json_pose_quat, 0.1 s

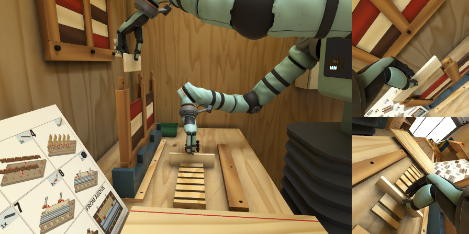R 463 -114 64, 0 0 -100, 0 100 0, 15, tips 12 25 104, 17 53 105, 4 53 105. L 628 -34 371, -6 -2 -100, -100 2 6, 4, tips 12 -31 105, 18 -48 105, 3 -47 104. Base. Camera 451 593 353, 9 -97 -24, -100 -9 -1
{"right": {"position": [0.463, -0.114, 0.064], "rotation": [0.001, -0.001, -1.000, -0.002], "gripper": 0.015, "thumb": [0.012, 0.025, 0.104], "index": [0.017, 0.053, 0.105], "middle": [0.004, 0.053, 0.105]}, "left": {"position": [0.628, -0.034, 0.371], "rotation": [0.027, 0.701, -0.713, -0.012], "gripper": 0.004, "thumb": [0.012, -0.031, 0.105], "index": [0.018, -0.048, 0.105], "middle": [0.003, -0.047, 0.104]}, "base": [0.000, 0.000, 0.000]}

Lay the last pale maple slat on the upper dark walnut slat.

{"right": {"position": [0.463, -0.114, 0.049], "rotation": [0.000, -0.002, -1.000, -0.001], "gripper": 0.016}, "left": {"position": [0.633, -0.034, 0.365], "rotation": [0.037, 0.697, -0.716, -0.013], "gripper": 0.000, "thumb": [0.012, -0.041, 0.102], "index": [0.018, -0.042, 0.103], "middle": [0.003, -0.042, 0.101]}}
